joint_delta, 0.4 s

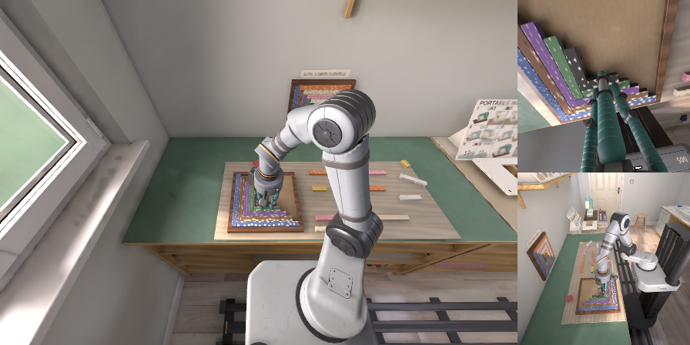R joints 27 -73 20 128 -10 37 7, 401 134 850, 0 0 -100, 50 -87 0, 32. Torso joints 690. Base. Head 0 50. Camera 17 168 1519, 64 0 -77, 0 -100 0

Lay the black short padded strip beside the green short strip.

R500500502500501498500513 B500500500
